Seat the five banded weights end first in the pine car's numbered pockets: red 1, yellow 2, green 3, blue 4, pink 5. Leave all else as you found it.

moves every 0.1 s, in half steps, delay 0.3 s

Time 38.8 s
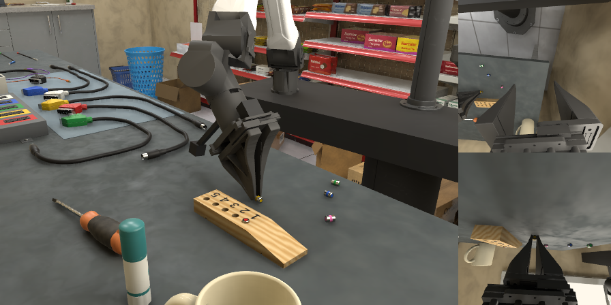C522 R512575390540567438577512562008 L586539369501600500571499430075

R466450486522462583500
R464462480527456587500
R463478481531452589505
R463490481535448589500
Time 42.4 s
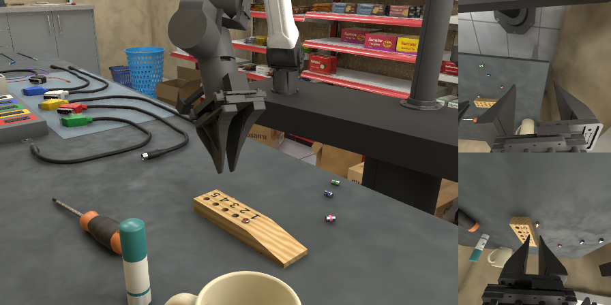C522 R500564391519579442586516549018 L586539369501600500571499430075

hold
R503494493495502496500
hold
hold
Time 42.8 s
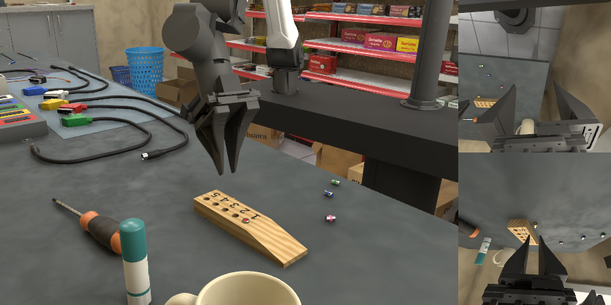C522 R500565391521577440588512546018 L586539369501600500571499430075

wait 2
R501490483486498497500
R502492473478498495500
R504508476473498491500
R507524484475498490500
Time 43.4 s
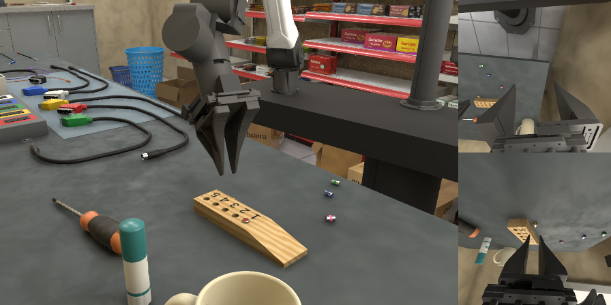C522 R500565391521577439588511545018 L586539369501600500571499430075

R508532490479498489500
R509532488
R511524484487498494500
R512518481491498496500
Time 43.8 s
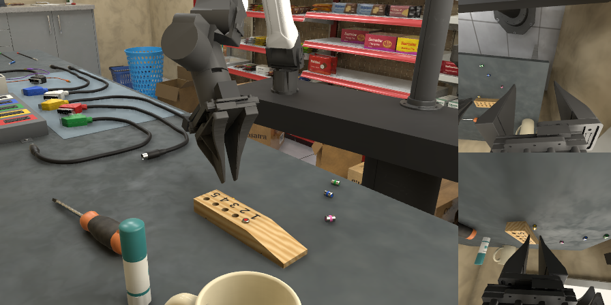C522 R501569391525571434589511545018 L586539369501600500571499430075

R508510483493498497500
R506506487
hold
R505500492
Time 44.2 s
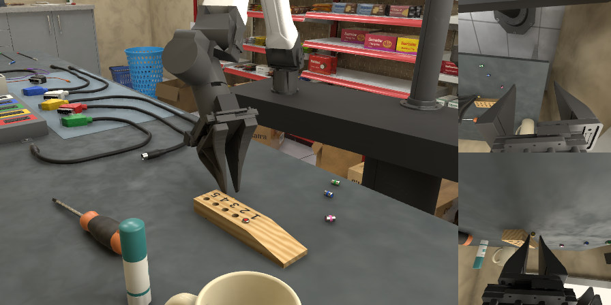C522 R502573390527568432588511545018 L586539369501600500571499430075

hold
hold
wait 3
R500500493
R498502492497498499500
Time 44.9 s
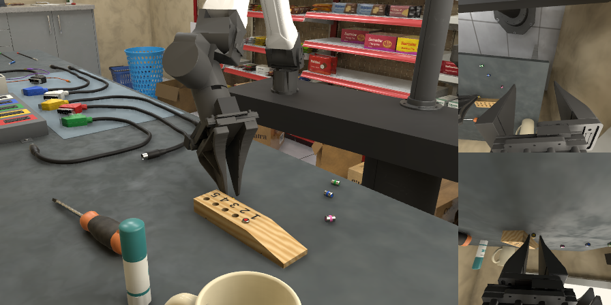C522 R502574389527568432588511546018 L586539369501600500571499430075

R498504492
R499506494
hold
hold
hold
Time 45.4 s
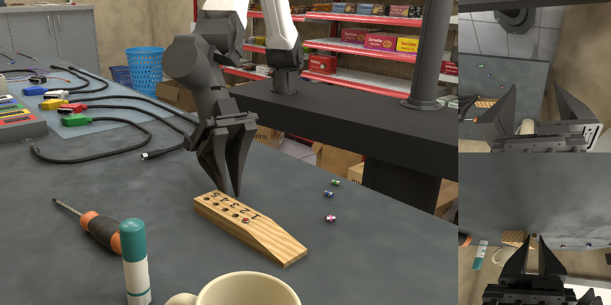C522 R502574389527568432588511545018 L586539369501600500571499430075

R501498495496498500495
hold
R501500495497498499496
hold
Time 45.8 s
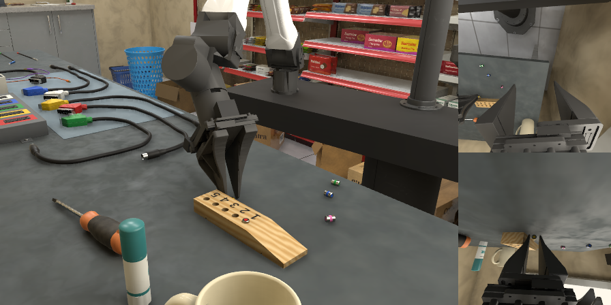C522 R502575389527568431588511545013 L586539369501600500571499430075

R502500496498498501497
hold
R501500497
hold
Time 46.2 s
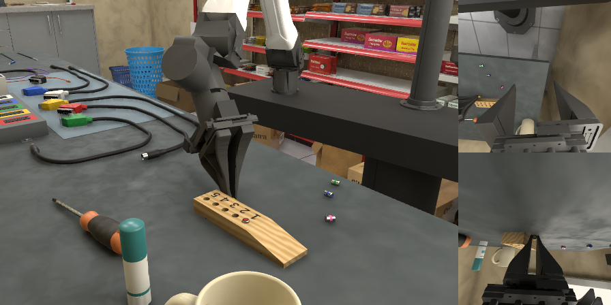C522 R502575388527567431588511546008 L586539369501600500571499430075

hold
R494494513508494514500
R490486525518488526500
R485468518523480545500
R487452506526470562500
R488454491528460569500
R488466484531454575500
R485478483535450577500
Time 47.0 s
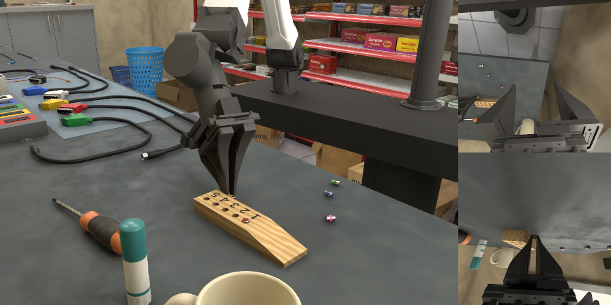C522 R502571388523573435584519551008 L586539369501600500571499430075

R486492488540448577500
R485498490542446577500
R484496489544444576500
R484496486543442575500
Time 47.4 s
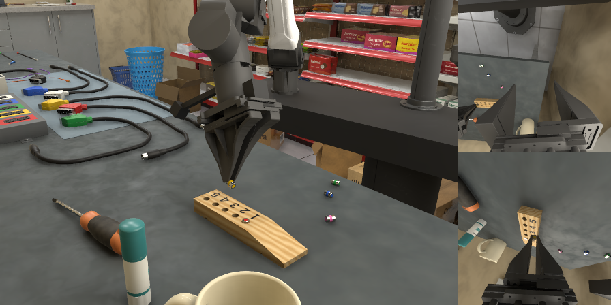C522 R502563381507584446559540570008 L586539369501600500571499430075

R485496483544442572500
R487500482544440569500
R488502479542442566500
R490508480539448560500
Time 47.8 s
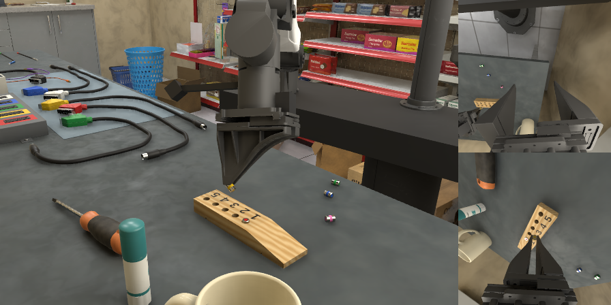C522 R502562375490590458524543587008 L586539369501600500571499430075

R492512484535454554500
R493516488530462542500
R493516492524470532500
R492514495516480523500
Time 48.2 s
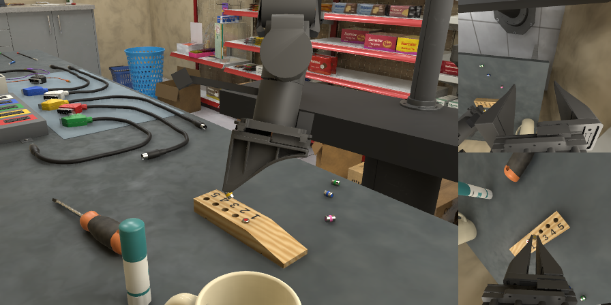C522 R503562371476591467494533594008 L586539369501600500571499430075

R493510497
R495506499506492510500
R496502498
hold
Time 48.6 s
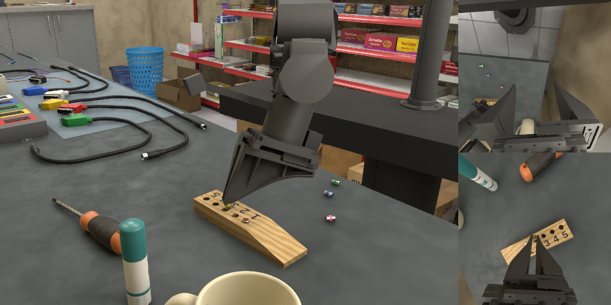C522 R503565369467590472477521595008 L586539369501600500571499430075

hold
hold
hold
hold
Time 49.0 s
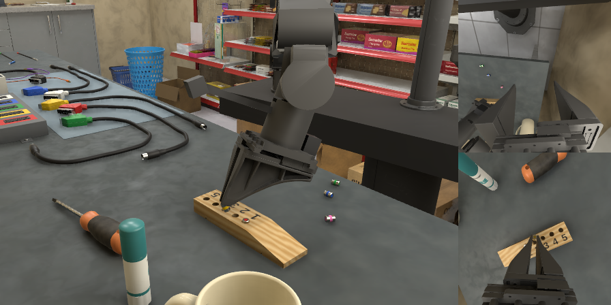C522 R502565369466590473475519595008 L586539369501600500571499430075

R495504499
R489504497501500502500
R489506497500500500500
R493508497500498500500
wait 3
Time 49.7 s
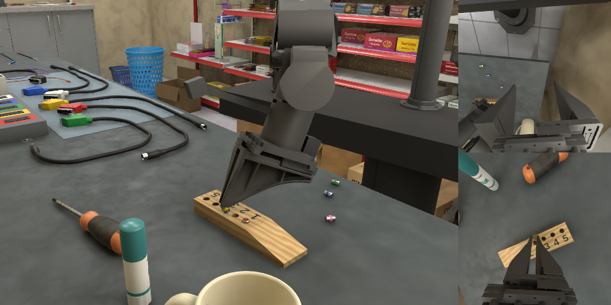C522 R501565369465590473476520595008 L586539369501600500571499430075

R500504496
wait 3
R508498498498500501500
R514494496497502502500
R520494497
R518494499
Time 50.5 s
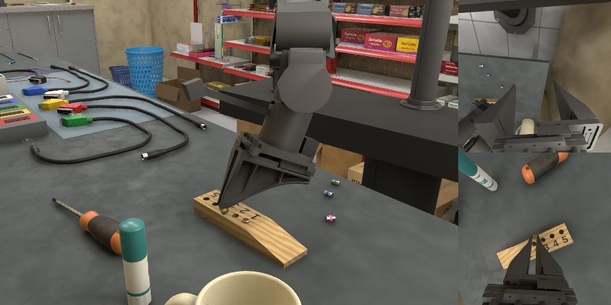C522 R501566369465590473475519595008 L586539369501600500571499430075

R513494499
R509494499
R504494500
R503496498497502502500
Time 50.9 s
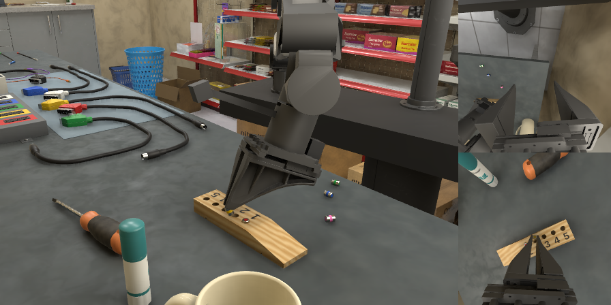C522 R505566369466590473475519595008 L586539369501600500571499430075

R500504500
R498508501498502501500
R492508502499502503500
R488504500499500503500
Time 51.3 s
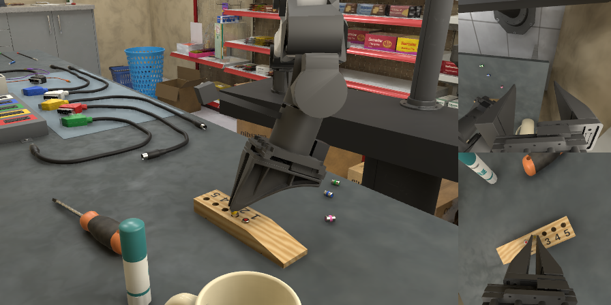C522 R505567369465590473475519595008 L586539369501600500571499430075

R487500501499500510500
R489496502500502516500
R495494503502504522500
R496494505502506529500
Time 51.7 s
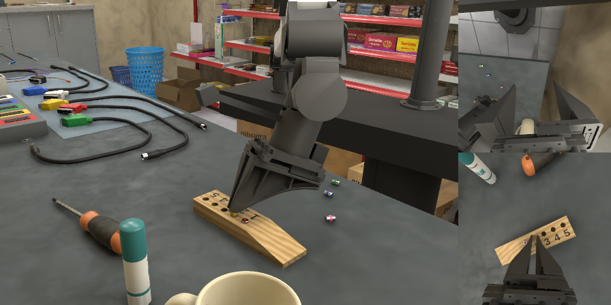C522 R504568369463589473475519595008 L586539369501600500571499430075

R496498505503506536500
R499502505502506538500
R500506504503506536500
R505510504504504530500
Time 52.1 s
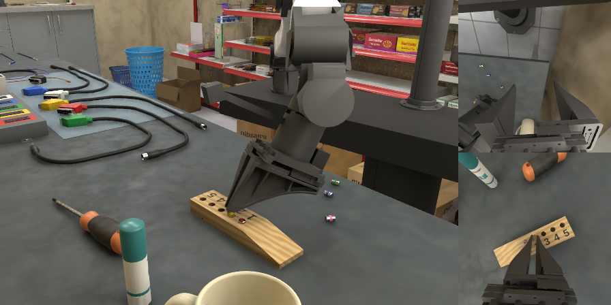C522 R505568370453584474474514595008 L586539369501600500571499430075

R504508502
hold
hold
hold
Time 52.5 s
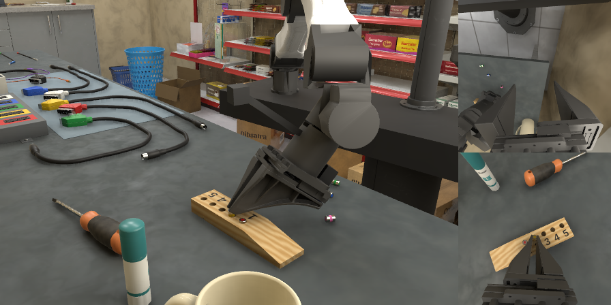C522 R506569370442578476473509596008 L586539369501600500571499430075

hold
R499506503501502502509
hold
hold
hold
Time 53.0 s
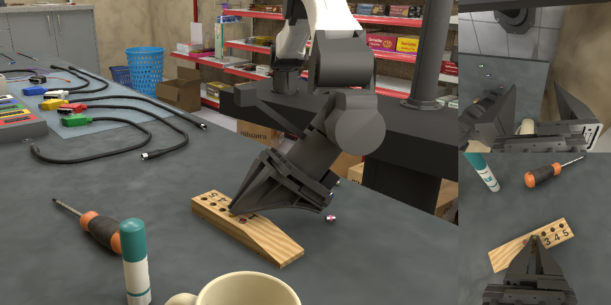C522 R506569370440577476473509596008 L586539369501600500571499430075

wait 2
R511498507494508483500
R525490510485514464500
R550480521477520444500
R574470533470524427509
R593472544468528416500
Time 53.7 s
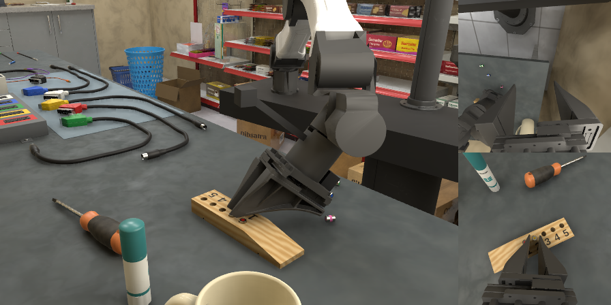C522 R506568370440577476474510596017 L586539369501600500571499430075

R604480552467530408500
R610488555470532404500
R615494559472534400500
R621496560475534398500
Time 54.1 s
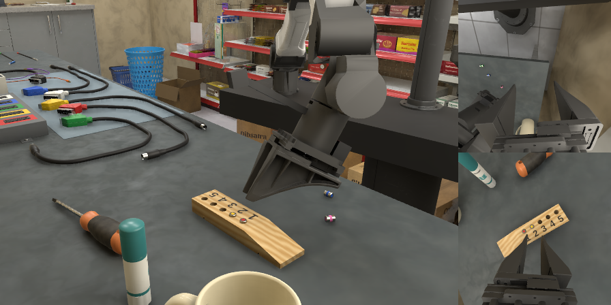C522 R515562376466589470492529595026 L586539369501600500571499430075

R622496562482532397500
R618496564485530399500
R610496562490526403500
R597500560494522410500
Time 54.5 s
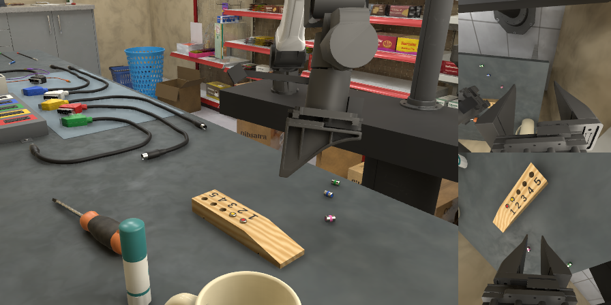C522 R529561388500593463520536591026 L586539369501600500571499430075

R581502552499518421500
R559504539500514434500
R544504527500510451500
R529504513500506465500
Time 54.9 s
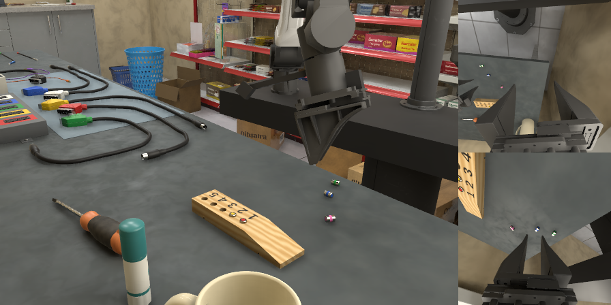C522 R540563399532586461544523587026 L586539369501600500571499430075

R519500505498504478500
hold
R508496498
hold
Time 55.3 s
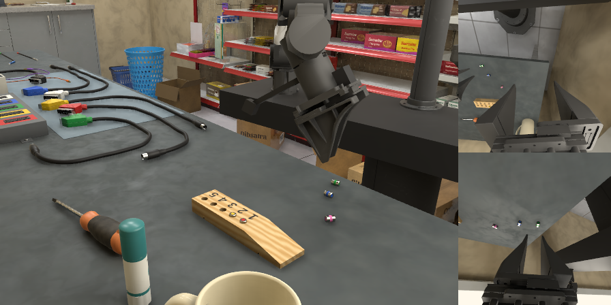C522 R544565404545580461551513585026 L586539369501600500571499430075

hold
hold
hold
hold
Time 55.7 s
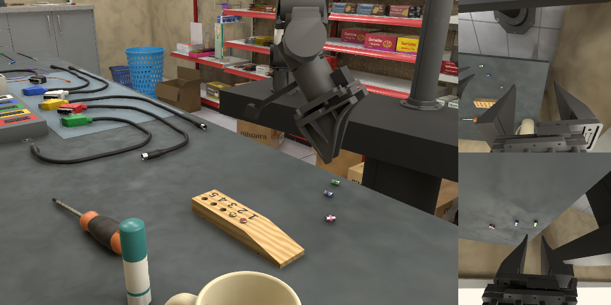C522 R545565404548578460552511585026 L586539369501600500571499430075

R508492483489500490500
R514492473481498484500
R513506476480498479500
R511520484482498478500
R508534493486500481500
R507542500491500485500
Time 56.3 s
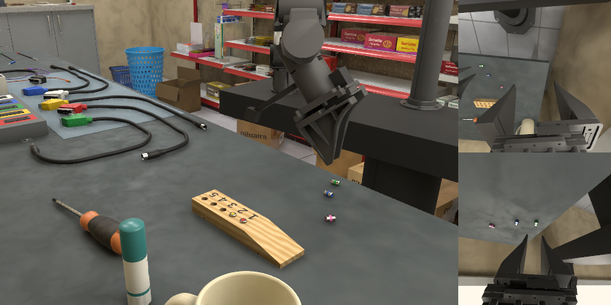C522 R545566403551575458552513584026 L586539369501600500571499430075

R506534499494500490500
R506524494
R506514491
R506508494497500495500
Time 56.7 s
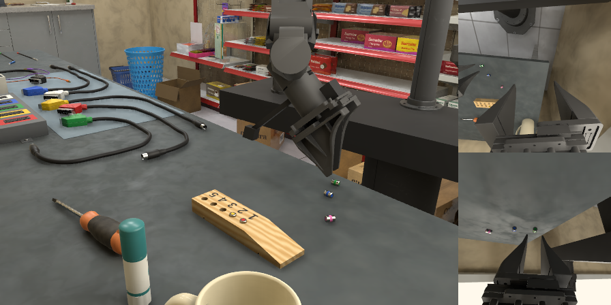C522 R546572404556570456553511584026 L586539369501600500571499430075

R504504495
hold
hold
hold
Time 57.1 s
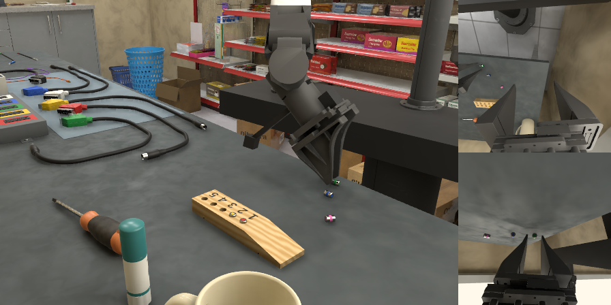C522 R546574403557569454553512584026 L586539369501600500571499430075

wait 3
R503502498
R503504498
R504506500
R505506501
R504506502
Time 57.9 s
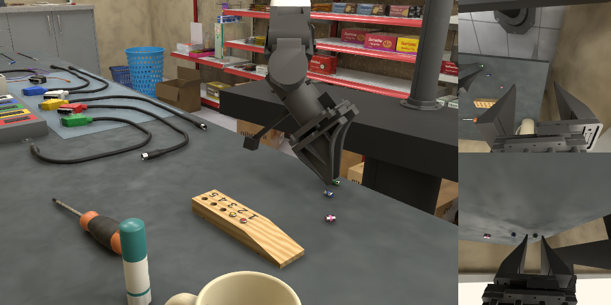C522 R546574403557568454553512584026 L586539369501600500571499430075

hold
R502504499499500498495
hold
R502504499500500500495
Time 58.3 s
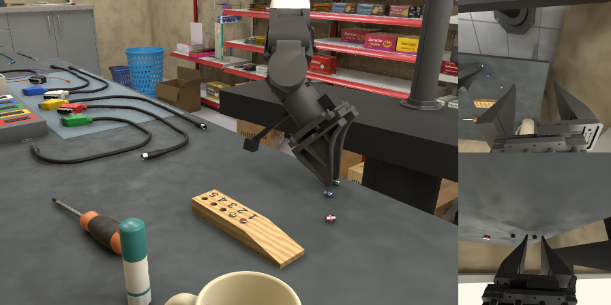C522 R546575403557568454553512584026 L586539369501600500571499430075

hold
R500502500500500500495
hold
R500504500500500500497
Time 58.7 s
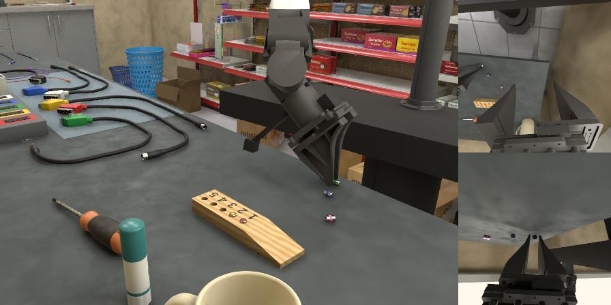C522 R547575403558568454553512584017 L586539369501600500571499430075

hold
R500504500500500500497
hold
hold
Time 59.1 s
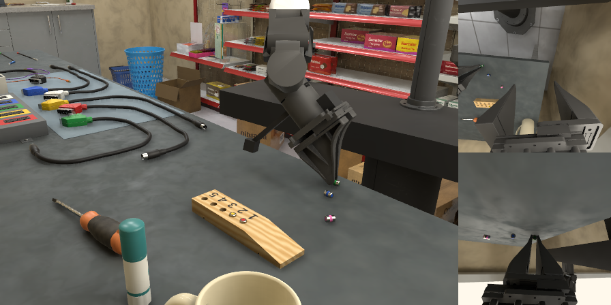C522 R547575403558568454553512584009 L586539369501600500571499430075

hold
R485498514507498515500
R468490520509496530500
R442468509508492551500
R420450488502486569500
R400448470501480579500
R383458458504476587500
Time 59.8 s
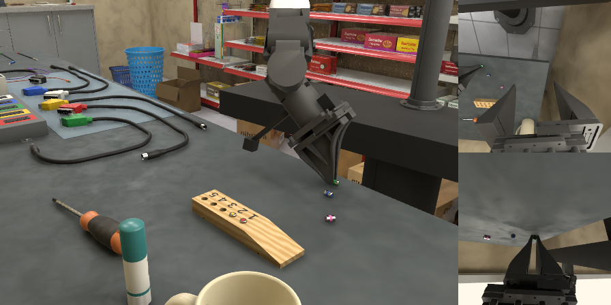C522 R544573404553572456551515585008 L586539369501600500571499430075

R370474455510474590500
R363488455517470593500
R361494456524468593500
R364494457527466591500
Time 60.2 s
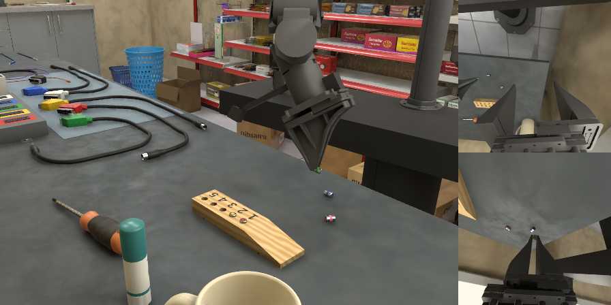C522 R532564394529584455535534587008 L586539369501600500571499430075

R370494455530464587500
R376496454532466584500
R393502455533468574500
R410510459531472566500
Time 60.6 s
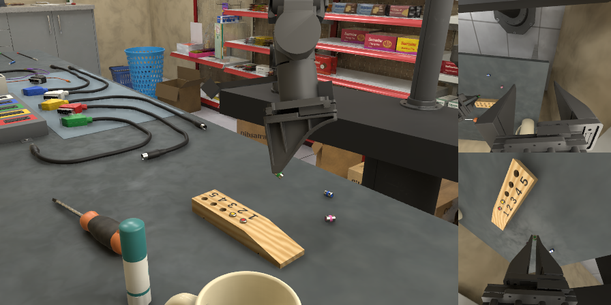C522 R514562383498592462509538592008 L586539369501600500571499430075

R434516472527476552500
R456518485524482539500
R474514492518486526500
R486510497513490518500
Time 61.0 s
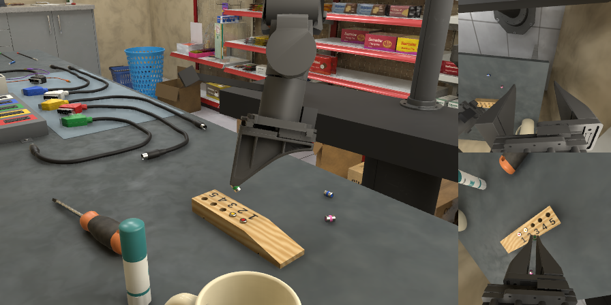C522 R502563375476592469489529595008 L586539369501600500571499430075

R492508502
hold
hold
hold
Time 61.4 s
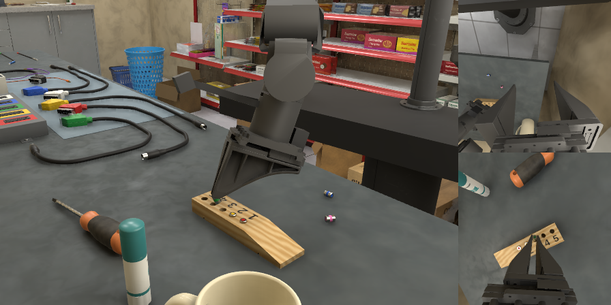C522 R498565373466590473480521596008 L586539369501600500571499430075

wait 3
R503504501501500502500
R508506498499502503500
R512508497498502501500
R512510497
R509510499
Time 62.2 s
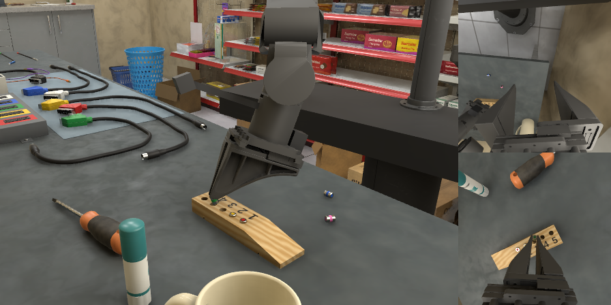C522 R498565373465590474479519596008 L586539369501600500571499430075

R506512499
R503514498
R500516500
R493514500499502503500
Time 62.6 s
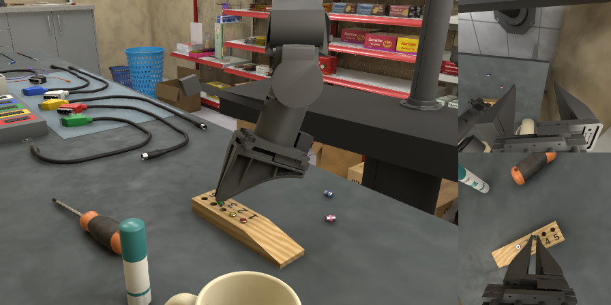C522 R501566373466590474478519596008 L586539369501600500571499430075

R485510502500502507500
R484502500500502512500
R487498501501502518500
R489496502501504525500
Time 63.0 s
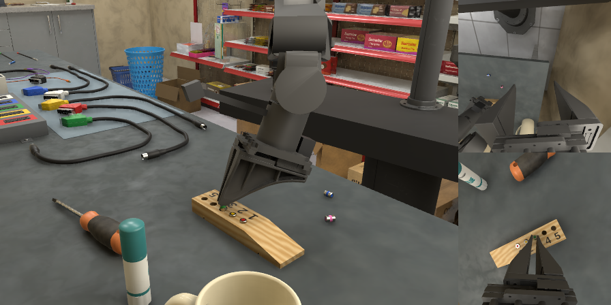C522 R501568373466590474479519596008 L586539369501600500571499430075

R490496503501506532500
R495498503504506537500
R498500504505506539500
R501504502505506535500
